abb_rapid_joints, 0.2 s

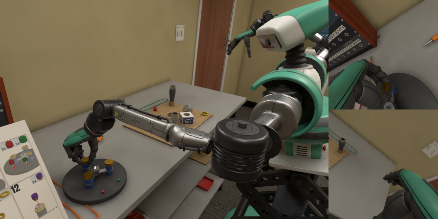R joints 62 118 -16 121 113 -74 21, 395 -376 300, 0 0 -100, 100 0 0, 96, tips 15 -12 123, 21 106 124, 4 106 125, -13 107 122, -28 104 102. L joints 95 91 -82 92 75 -55 25, 536 553 65, 0 0 -100, -95 -32 0, 15, tips 18 -30 124, 25 -62 125, 5 -57 124, -10 -41 56, -22 -42 51. Torso joints 159. Base. Camera 21 890 496, 51 -76 -40, -82 -57 4
T_ROB_R: MoveAbsJ [62.1,118.5,-15.7,121.5,113.1,-73.7,21.3], vmax, fine, tool0;
T_ROB_R: g_MoveTo 96.0;
T_ROB_R: Set_thumb [15.0,-12.0,123.1];
T_ROB_R: Set_index [21.1,105.6,124.2];
T_ROB_R: Set_middle [3.9,106.3,125.3];
T_ROB_R: Set_ring [-12.5,106.7,121.6];
T_ROB_R: Set_little [-28.2,104.3,102.2];
T_ROB_L: MoveAbsJ [94.8,90.8,-82.2,92.5,75.2,-54.6,25.4], vmax, fine, tool0;
T_ROB_L: g_MoveTo 14.6;
T_ROB_L: Set_thumb [18.4,-29.8,123.8];
T_ROB_L: Set_index [24.6,-62.0,125.3];
T_ROB_L: Set_middle [4.7,-56.7,124.2];
T_ROB_L: Set_ring [-9.6,-41.4,56.2];
T_ROB_L: Set_little [-21.8,-41.8,50.8];
Set_torso [158.7];
Set_base [0.0,0.0,0.0];

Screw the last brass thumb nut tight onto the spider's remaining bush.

T_ROB_R: MoveAbsJ [62.1,118.4,-15.9,121.4,113.0,-73.7,21.2], vmax, fine, tool0;
T_ROB_L: MoveAbsJ [94.4,90.7,-81.7,89.6,83.6,-52.5,11.0], vmax, fine, tool0;
T_ROB_L: g_MoveTo 0.4;
T_ROB_L: Set_thumb [16.2,-60.6,110.8];
T_ROB_L: Set_index [21.3,-43.2,118.2];
T_ROB_L: Set_middle [5.8,-46.7,119.2];
T_ROB_L: Set_ring [-10.6,-43.3,55.4];
T_ROB_L: Set_little [-21.3,-41.3,51.5];
Set_base [0.0,-0.1,0.0];
